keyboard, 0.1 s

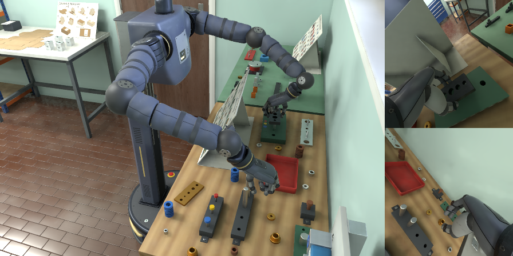R 180 700 680, 0 100 0, 100 0 3, 19, tips 15 30 125, 24 64 126, 6 64 125, -10 40 66, -21 39 60. L 355 790 1247, 0 100 3, 97 1 -25, 44, tips 15 -15 124, 24 -74 125, 6 -73 125, -10 -43 56, -22 -42 50. Base. Camera 1672, -2 56 83, 100 4 0

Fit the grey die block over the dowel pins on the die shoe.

L> f1 k1 j1 x15
